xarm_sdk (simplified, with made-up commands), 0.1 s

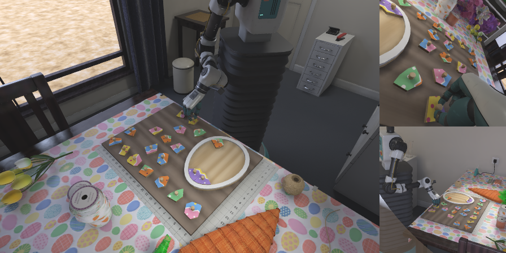R 268 -362 41, 0 0 -100, 47 -88 0, 2, tips 15 34 124, 16 59 125, 7 43 74, -10 40 66, -21 39 59. Base. Camera 1073 -475 723, -73 9 -67, 12 99 0
arm.set_servo_cartesian([268.1, -361.5, 40.7, 180.0, 0.0, 28.3])
arm.set_gripper_position(15)
arm.move_thumb(15.1, 34.5, 124.2)
arm.move_index(15.8, 58.9, 125.4)
arm.move_middle(6.6, 43.5, 74.2)
arm.move_ring(-9.8, 40.1, 65.9)
arm.move_little(-21.5, 39.3, 59.4)
base.move(0.0, 0.0, 0.0)

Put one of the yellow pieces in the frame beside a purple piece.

arm.set_servo_cartesian([267.6, -361.5, 45.5, 180.0, 0.0, 28.3])
arm.set_gripper_position(0)
arm.move_thumb(16.1, 39.5, 123.2)
arm.move_index(16.8, 53.9, 124.3)
arm.move_middle(6.6, 43.4, 71.5)
arm.move_ring(-9.8, 39.9, 63.3)
arm.move_little(-21.5, 39.3, 56.4)
base.move(0.1, 0.0, 0.0)
